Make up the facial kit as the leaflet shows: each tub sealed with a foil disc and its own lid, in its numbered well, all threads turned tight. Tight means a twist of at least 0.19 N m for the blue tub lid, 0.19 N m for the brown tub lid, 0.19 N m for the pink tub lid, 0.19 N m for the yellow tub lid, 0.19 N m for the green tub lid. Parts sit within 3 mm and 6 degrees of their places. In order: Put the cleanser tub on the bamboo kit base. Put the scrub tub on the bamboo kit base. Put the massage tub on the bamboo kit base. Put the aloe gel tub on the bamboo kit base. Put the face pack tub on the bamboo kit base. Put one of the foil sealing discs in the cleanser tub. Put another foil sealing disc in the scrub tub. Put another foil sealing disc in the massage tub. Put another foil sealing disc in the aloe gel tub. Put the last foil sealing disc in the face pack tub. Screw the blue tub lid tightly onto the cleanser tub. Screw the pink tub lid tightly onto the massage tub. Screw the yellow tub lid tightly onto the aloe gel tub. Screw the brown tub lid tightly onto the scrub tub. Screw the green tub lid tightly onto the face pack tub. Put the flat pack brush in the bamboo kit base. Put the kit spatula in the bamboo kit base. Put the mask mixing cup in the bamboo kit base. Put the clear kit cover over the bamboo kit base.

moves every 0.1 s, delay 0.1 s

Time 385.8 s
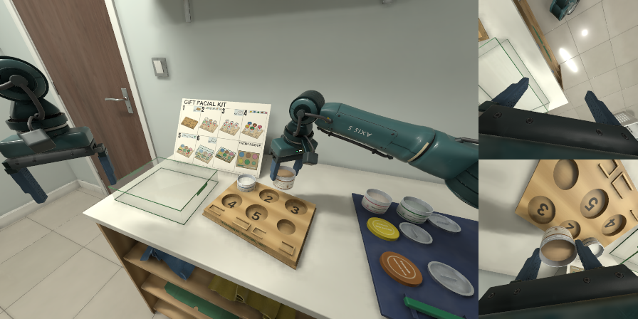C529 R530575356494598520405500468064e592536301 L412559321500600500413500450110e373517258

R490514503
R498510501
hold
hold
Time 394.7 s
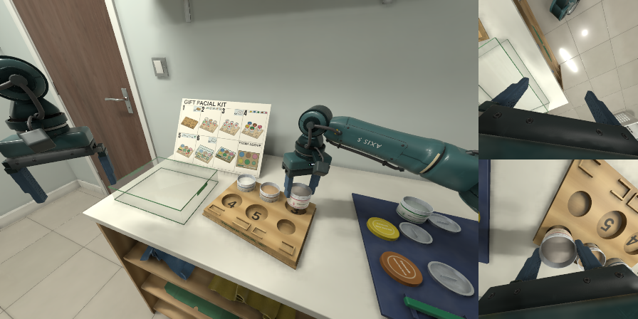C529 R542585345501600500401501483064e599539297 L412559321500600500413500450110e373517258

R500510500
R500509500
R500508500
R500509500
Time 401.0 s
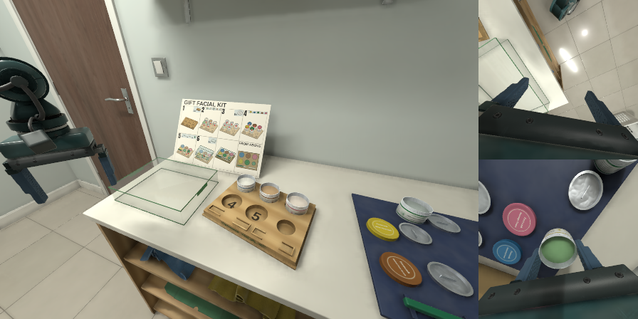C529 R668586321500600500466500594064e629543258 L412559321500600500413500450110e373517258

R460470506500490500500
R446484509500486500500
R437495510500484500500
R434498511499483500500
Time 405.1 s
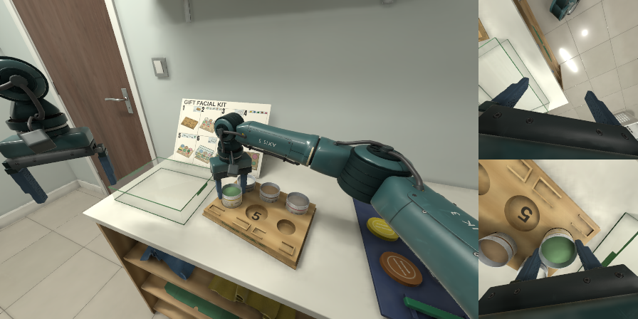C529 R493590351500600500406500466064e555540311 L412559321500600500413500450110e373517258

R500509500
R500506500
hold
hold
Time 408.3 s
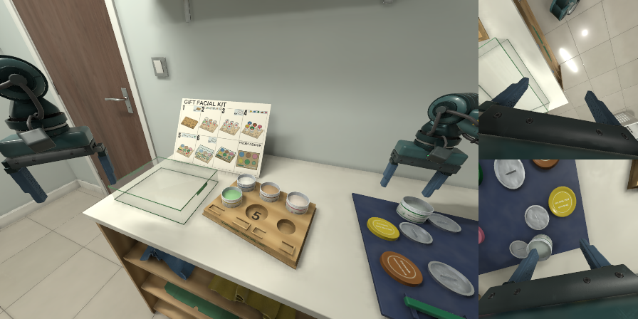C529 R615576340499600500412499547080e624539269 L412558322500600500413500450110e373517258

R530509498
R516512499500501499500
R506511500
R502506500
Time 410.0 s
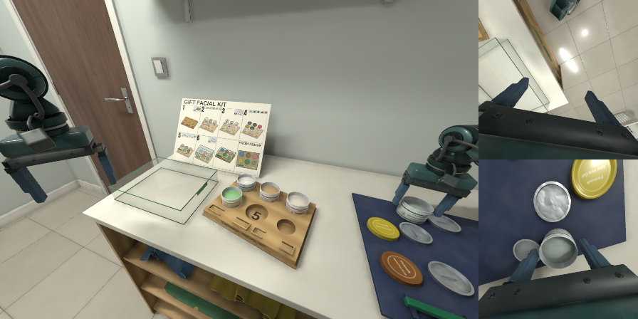C529 R627592339500600500414500551080e627544264 L412558321500600500413500450110e373517258

R500500500500500500477
hold
hold
hold
hold
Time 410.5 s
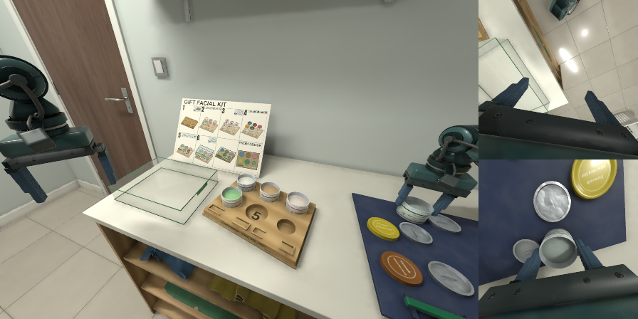C529 R627592339500600500414500551064e627544264 L412558321500600500413500450110e373517258

hold
hold
R500500500500500500504
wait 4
R499487500e499494501
R497472500500499500500e499490501
R487461500500496500500e497487505
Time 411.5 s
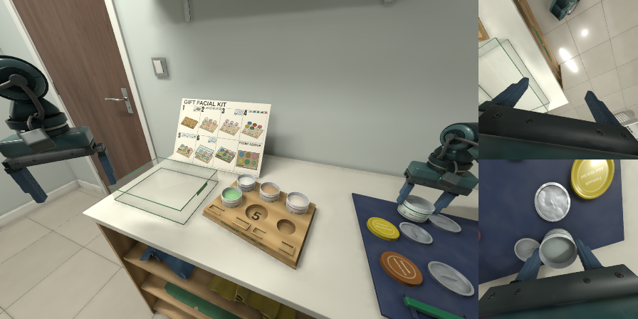C529 R627589339500600500414500550064e627543264 L412559321500600500413500450110e373517258

R474461500500492500500
R455471500500487500500
R440484500500483500500
R433495499499482500500
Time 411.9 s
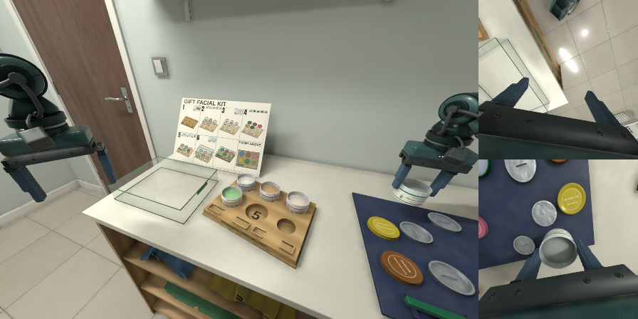C529 R613575339500600501407500538064e625538267 L412558322500600500413500450110e373517258

R431499500499481500500
R431500500500481500500
R430500500500481500500
R430500500500481501500
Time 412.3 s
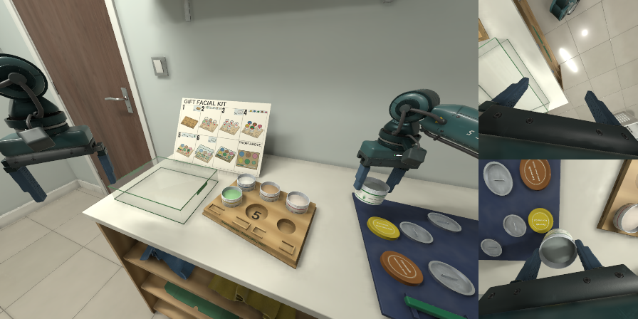C529 R584574339501600500401501511064e621537275 L412558321500600500413500450110e373517258

R432501500500481501500e475495531
R432500500500481500500e471494532
R431500500500481500500e466495533
R430500500500482500500e460495533
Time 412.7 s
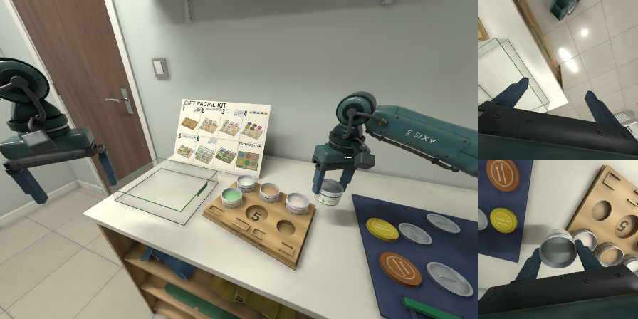C529 R555575339501600500401501484064e610537288 L412559321500600500413500450110e373517258

R431500500500482500500
R433499500500482500500
R437501500500483501500
R446505500500488501500
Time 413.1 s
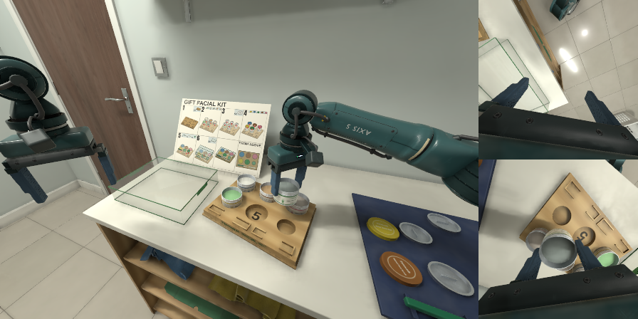C529 R527575339501600500409501459064e592534301 L412559321500600500413500450110e373517258

R458508500500493501500
R475512500
R489514500
R498510500
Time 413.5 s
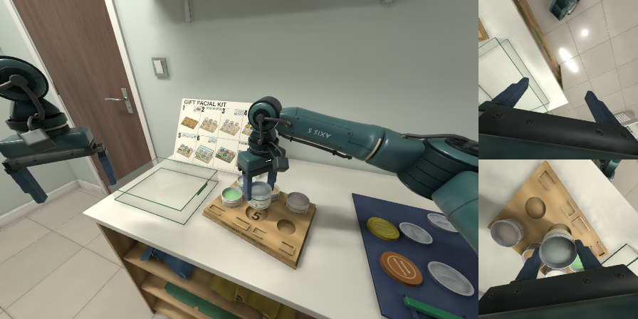C529 R512579339500600500413500451064e578535307 L412559321500600500413500450110e373517258

R500504500
hold
hold
R500508500
R500515500
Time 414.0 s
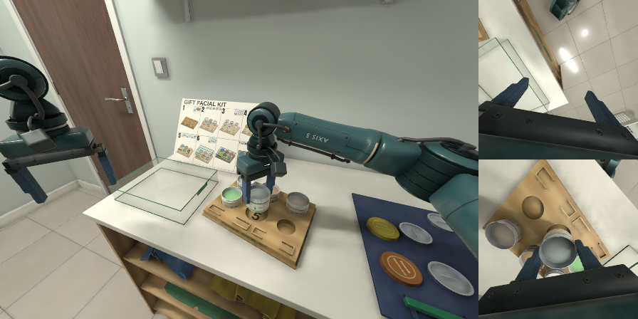C529 R512580339500600500413500451064e578537307 L412559321500600500413500450110e373517258

R500518500
R500514500
R500511500
R500508500
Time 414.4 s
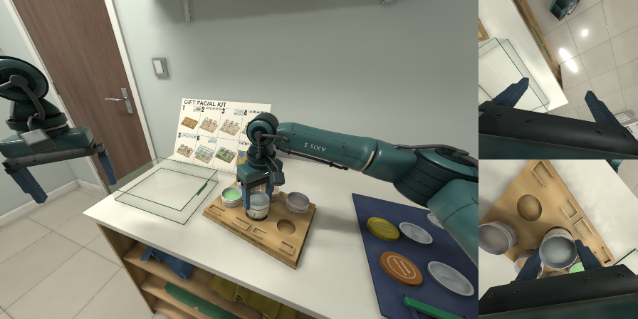C529 R511587339500600500413500451064e579540307 L412559321500600500413500450110e373517258

R500508500
R500509500
R500510500
R500509500
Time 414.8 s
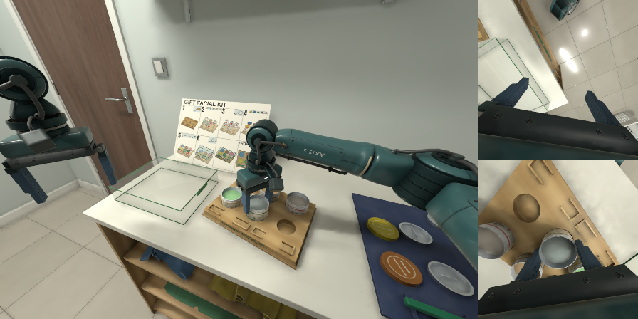C529 R511591339500600500413500451064e579542307 L412559321500600500413500450110e373517258

R500505500
R500502500
hold
hold
R500501500500500499512
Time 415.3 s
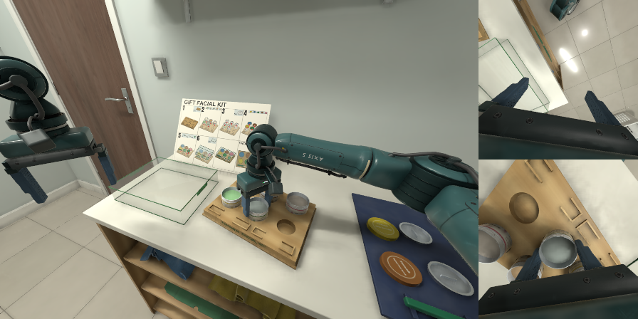C529 R511593339500600500413500451064e579543307 L412559321500600500413500450110e373517258

hold
hold
hold
R500494500
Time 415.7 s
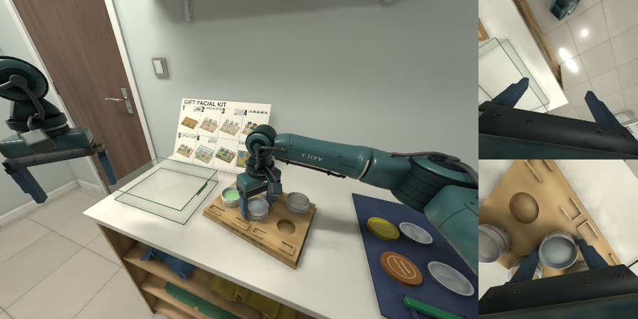C529 R512593339500600500413500451076e579543307 L412559321500600500413500450110e373517258

R500482500
R506474499500501500460
R516472497501502500460
R533479495500505500460
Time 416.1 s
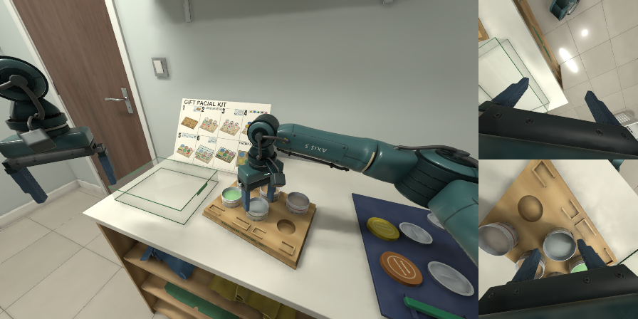C529 R513586339500600500413500452068e579540307 L412559321500600500413500450110e373517258

R549487493500509500460
R560495491500513500462
R564498490500515500500e551500469
R563500490499515500500e547500466
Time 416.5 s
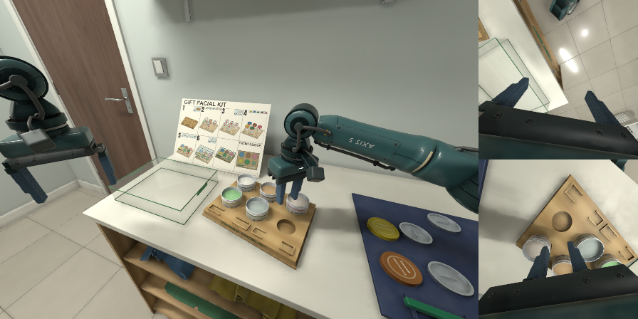C529 R534581335500600501406500465032e595538300 L412559321500600500413500450110e373517258

R564501490500515500500
R564501490500515500500
R564500490500515500500
R563500491499515500500
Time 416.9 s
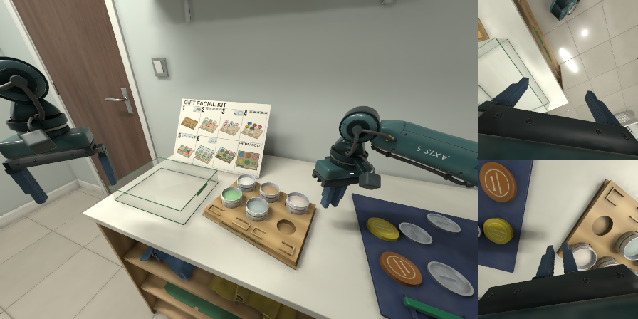C529 R561581331500600501401500486016e614539284 L412559321500600500413500450110e373517258

R564500490499516500500
R564500490500516500500
R565500490500515499500
R563501491500514499500
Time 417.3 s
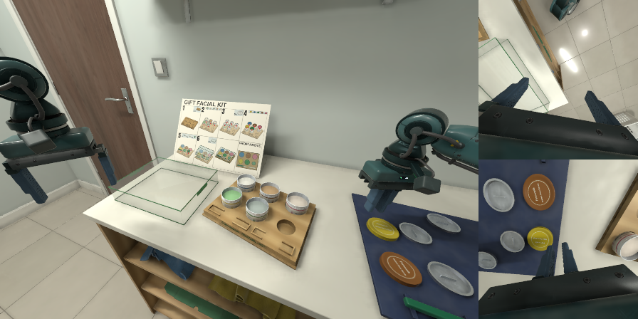C529 R587581327499600501400499508016e626541267 L412559321500600500413500450110e373517258

R561503491500514500500
R552508492500512500500
R539516494499508500500
R524521497500504499500
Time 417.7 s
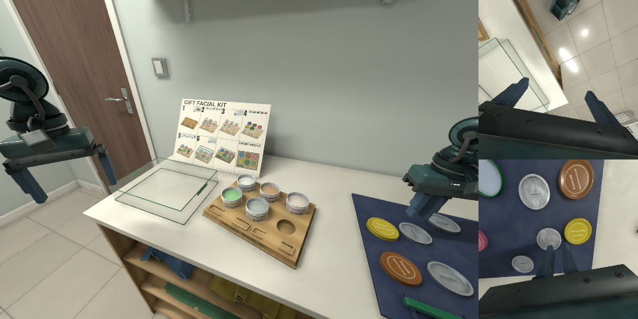C529 R611583323500600500404500526016e631543254 L412559322500600500413500450110e373517258

R511520499
R503514500
R500507500500500500500
hold
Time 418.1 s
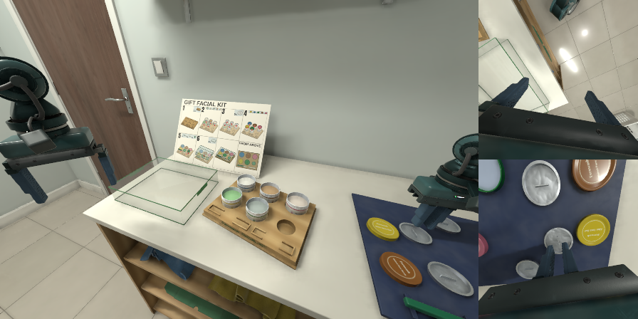C529 R615590323500600500404500528016e631544250 L412559321500600500413500450110e373517258

hold
R500506500500501500500
R500513500500502500500
R500516500
R499514500500501500500
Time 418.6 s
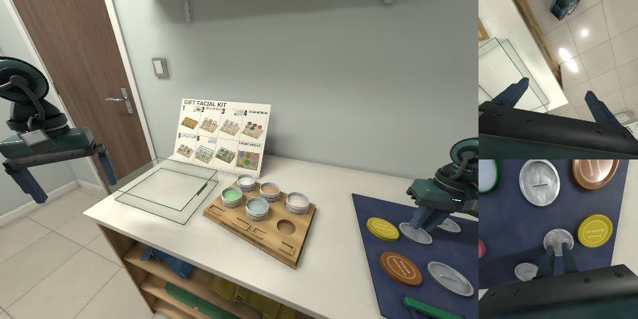C529 R615593323500600500405500530016e632544250 L412559321500600500413500450110e373517258

R499512501500501500500
R500510500
hold
R500502500
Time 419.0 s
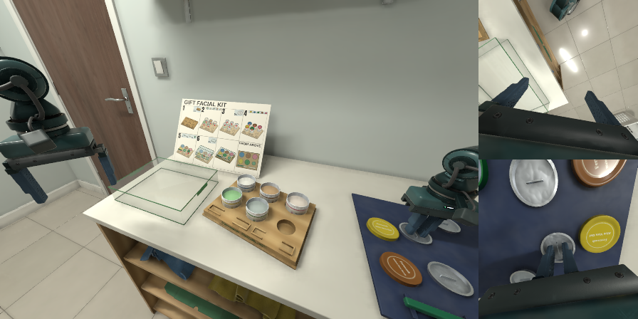C529 R615598323500600500405500531016e632545250 L412559321500600500413500450110e373517258

hold
R500500500500500500484
hold
hold
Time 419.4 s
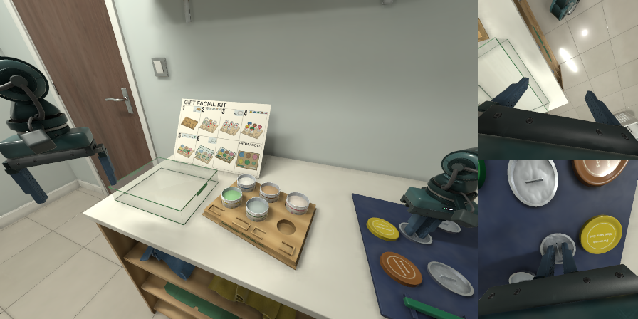C529 R615599323500600500405500531010e632545250 L412559321500600500413500450110e373517258

hold
hold
hold
R500488500
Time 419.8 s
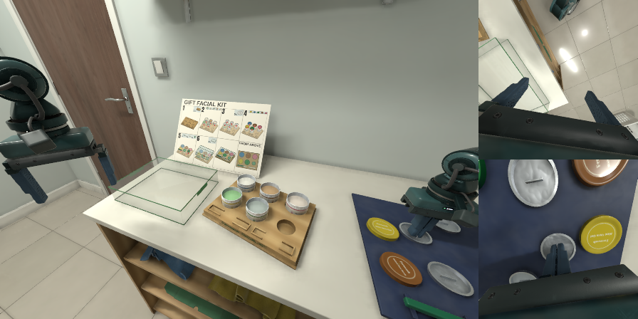C529 R615599323500600500405500531001e632545250 L412559321500600500413500450110e373517258

R498475501
R490463504500499500500e498491510 Le500500500
R479461509500498500500
R463468516500497500500
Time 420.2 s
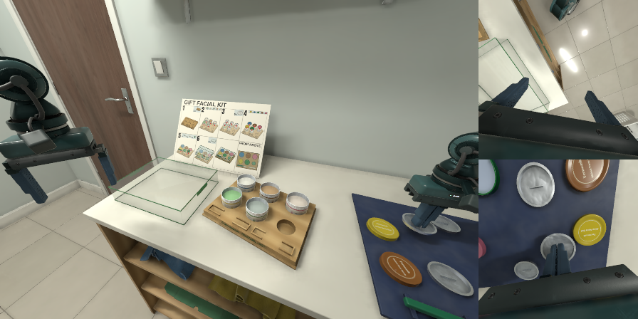C529 R613588324500600500405500530001e631544251 L412559321500600500413500450110e373517258

R449481521499496500500
R442491524499496500500
R441495525500496500500
R440496525500496500500e476493542
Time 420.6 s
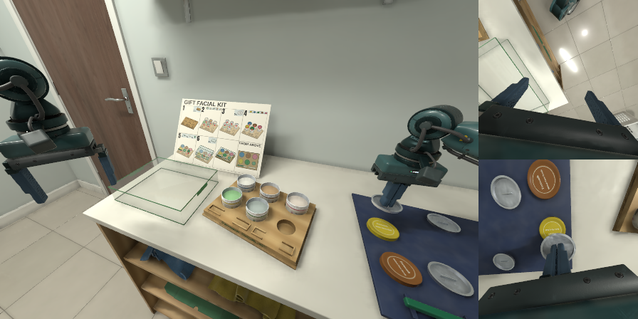C529 R592580333500600500403500525001e626541266 L412559321500600500413500450110e373517258

R440496525500496500500
R439495526500496500500
R439496525500495501500
R440496525501495501500
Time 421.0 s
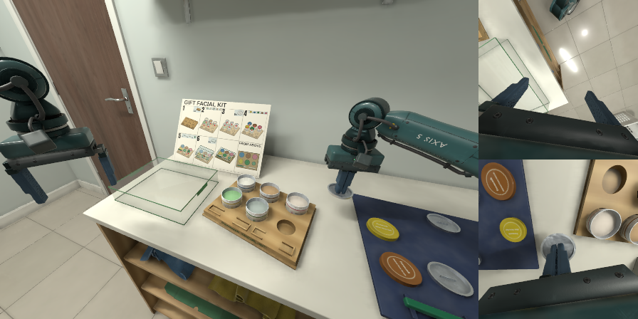C529 R566578344501600499402501519001e614538284 L412559321500600500413500450110e373517258

R440496525501496500500
R441496525501496500500
R440496525500496500500
R440496525500496500500
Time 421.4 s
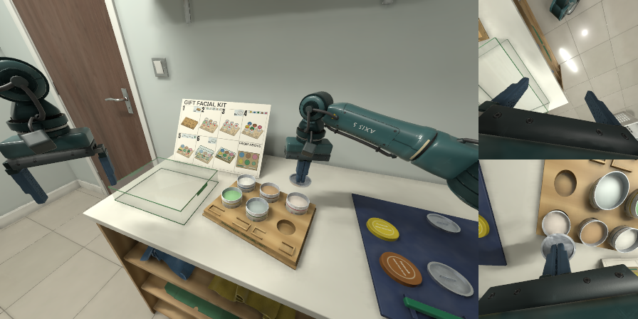C529 R541577354500600500401500513001e595536300 L412559321500600500413500450110e373517258

R440496525501495500500
R443497524501496501500
R448498523501497501500
R456502519501498500500
